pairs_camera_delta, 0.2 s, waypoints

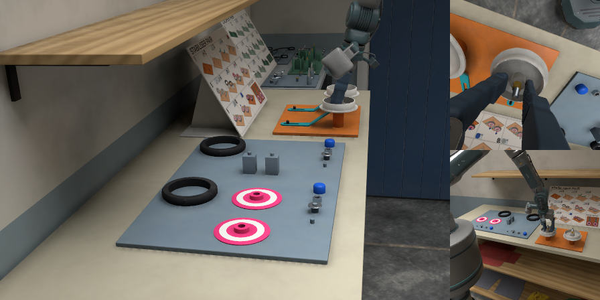R 323 -140 1649, -21 90 39, -22 34 -91, 33. Base. Camera 536, -5 -94 -34

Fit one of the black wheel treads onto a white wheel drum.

position x=-2 y=-13 z=-6 rotation rx=+0.0 ry=+0.0 rz=+0.1 | base forward=+0 left=+0 turn_left=+0.0
